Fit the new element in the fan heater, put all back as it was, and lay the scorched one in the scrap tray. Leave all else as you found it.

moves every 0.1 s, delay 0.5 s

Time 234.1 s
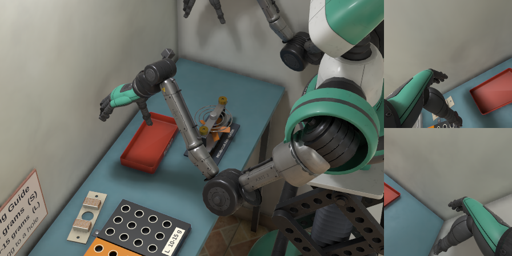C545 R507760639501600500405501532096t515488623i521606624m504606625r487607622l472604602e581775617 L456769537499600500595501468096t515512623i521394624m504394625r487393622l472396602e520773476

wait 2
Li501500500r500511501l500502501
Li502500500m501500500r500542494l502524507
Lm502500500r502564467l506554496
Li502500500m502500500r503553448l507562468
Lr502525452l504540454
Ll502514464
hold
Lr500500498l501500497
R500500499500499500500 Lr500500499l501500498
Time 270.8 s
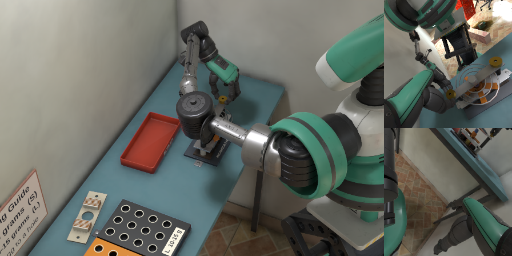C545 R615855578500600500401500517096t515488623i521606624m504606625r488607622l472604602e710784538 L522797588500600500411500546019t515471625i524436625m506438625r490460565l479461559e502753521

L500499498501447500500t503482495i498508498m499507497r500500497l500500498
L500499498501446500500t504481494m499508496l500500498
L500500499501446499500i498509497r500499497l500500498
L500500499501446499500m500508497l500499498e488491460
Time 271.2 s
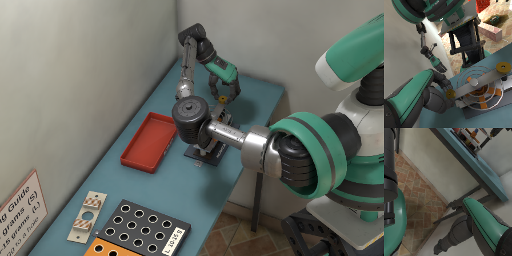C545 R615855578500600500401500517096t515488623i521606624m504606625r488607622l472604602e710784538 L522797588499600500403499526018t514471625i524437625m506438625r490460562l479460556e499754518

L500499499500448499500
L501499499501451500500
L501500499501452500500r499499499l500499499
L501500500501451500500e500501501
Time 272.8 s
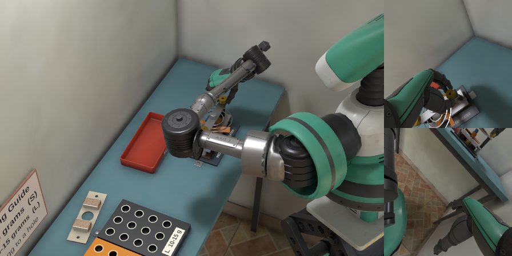C545 R615854578500600500401500517096t515488623i521606624m504606625r488607622l472604602e710784538 L522797588500600501588500452019t515471625i523436625m506438625r490458556l478458551e493754507

L500499499500554500500t500501500i500501500r500500502l500501501
L499499500501552500500r500500503e495496476
L499499501501549499500r500501503l501502505
L499499501500548499500
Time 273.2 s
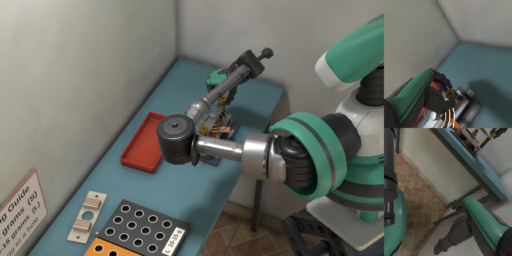C545 R615855578500600500401500517096t515488623i521606624m504606625r488607622l472604602e710784538 L522797588500600500572500431024t515473625i524433625m506435625r490459556l478458551e490754501

L500499500500548499500r500500502
L500500500500549499500r500500502l500500503
L500500500500552499500
L500499501501554500500r500500502e512505539
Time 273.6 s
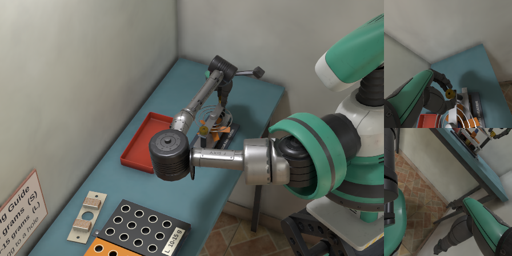C545 R615855578500600500401500517096t515488623i521606624m504606625r488607622l472604602e710785538 L522797588498600500492500400025t515474625i524433625m506433625r490459558l478459552e486752487

L501499501501554500500r500500502l500500502
L501499500500554500500r500500502
L500500500499553500500t500497500i500501500m500502500r500500504e524494548
L500499500500545501500t500494500i500505500m500505500
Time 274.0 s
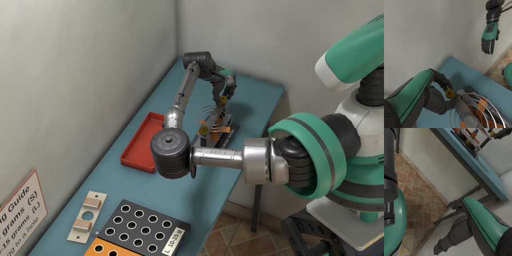C545 R615854578500600500401500517096t515488623i521606624m504606625r488607622l472604602e710785538 L521797588499600500428499431025t515474625i524433625m506433625r490459561l479460557e487754490

L500499500500533501500t500494500
L500500500500511501500t499499499i500505500m500505500
L500500500500488501500t499495499i500501500m500501500
L500500499500469501500t499488497i499503499m500504498r500500498l501500499e483502474
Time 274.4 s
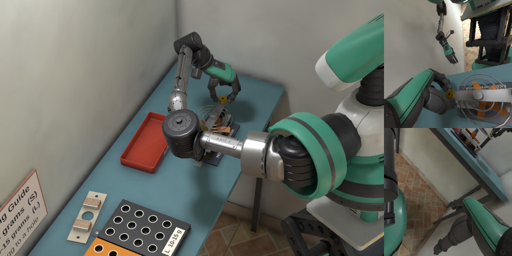C545 R615855578500600500401500517096t515488623i521606624m504606625r488607622l472604602e710784538 L522797588500600501400500505025t515474625i524433625m506433625r490459563l478460559e494756508

L499500500499456501500t501481495i499506498m500506497r500500497l501500497
L499500500500450500500t502479494i499508498m500509496
L500500499501449500500t503481494i499508497r500500497e480502455
L500500499500449500500i498509497m499510496r500500497l500500498
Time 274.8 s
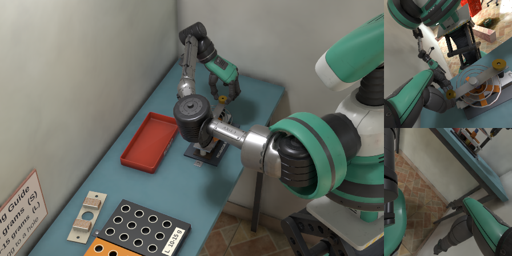C545 R615855578500600500401500517096t515488623i521606624m504606625r488607622l472604602e710784538 L522797588501600501407500537021t516473625i524437626m506437626r490459566l478460559e500754519

L500500500500449500500l500500498
L500500500501451500500r500500497l500499498e491490468
L500500500501453500500
L500500500500453499500r500499497l500499498
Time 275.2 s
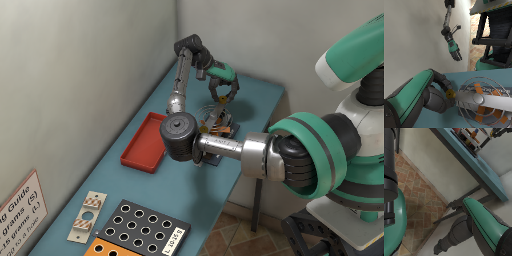C545 R615855578500600500401500517096t515488623i521606624m504606625r488607622l472604602e710784538 L521797588499600501404499473018t515470625i524437626m506436626r490460563l479460556e492756505

L500500500500453499500e500505496
L500500500500453500500
L500500500500451500500m500510496r499499498l500499498
L500500500500449500500
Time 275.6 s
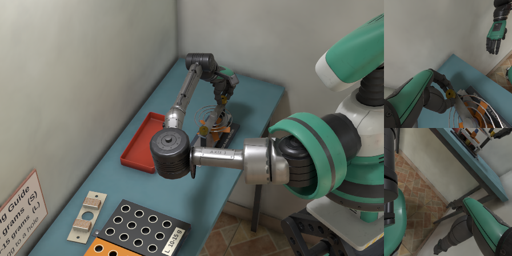C545 R615854578500600500401500517096t515488623i521606624m504606625r488607622l472604602e710784538 L522797588498600501448500415018t515470625i523437625m506436625r490460560l479460554e487753489

L500500500500448500500e510502537
L500500500500453501500t501490498i499505499m500506498e511497538
L499500500499463501500t500499500i500501500m500501500r501500501l500501501
L499500500499481500500t500501500i500499500m500499500
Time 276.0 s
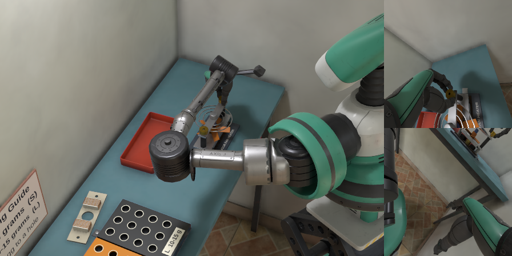C545 R615854578500600500401500517096t515488623i521606624m504606625r488607622l472604602e710784538 L522797588500600500515500401018t515470625i523437625m506436625r490459558l478459553e486754487

L500500499499505500500t500501500i500498500m500498500
L500500499499526500500t501501500i500497500m500498500
L499501499499542500500t500502500i500497500m500497500e488494466
L499500499500551500500
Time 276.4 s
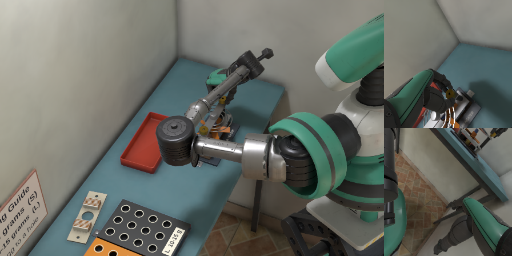C545 R615855578500600500401500517096t515488623i521606624m504606625r488607622l472604602e710784538 L522797588500600502576501435019t515471625i523437625m506436626r490458556l478458551e490754500

L500499500500554500500
L500499500500553500500r499501502l501500502e495494477
L500499500501550499500
L499499501501548499500
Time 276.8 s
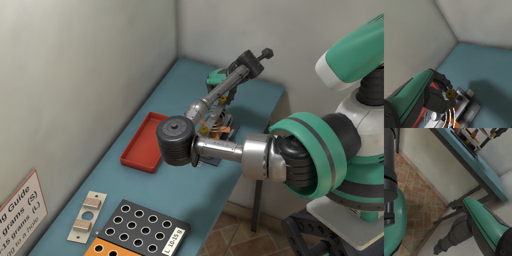C545 R615855578500600500401500517096t515488623i521606624m504606625r488607622l472604602e710784538 L522797588500600500564500423023t516473625i524434626m506434626r491458557l478459552e490754500

L499499501500548499500r500500502l500501502
L500499501500548499500e504505519
L501499501500550499500r500500502
L500499500501553500500r500500502l500500502
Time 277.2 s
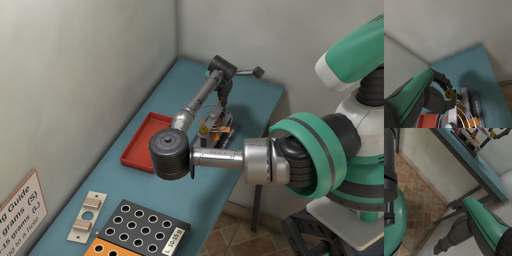C545 R615855578500600500401500517096t515488623i521606624m504606625r488607622l472604602e710784538 L522797588499600499492499400026t515474625i524433626m506432626r490459558l478459553e486752487

L500500500501555500500r500500502
L500500500500555500500t500497500i500502500m501502500r500501505l501501504e520498548
L501500500499547500500t500493500i500505500m501506500
L501499501499535500500i500505500
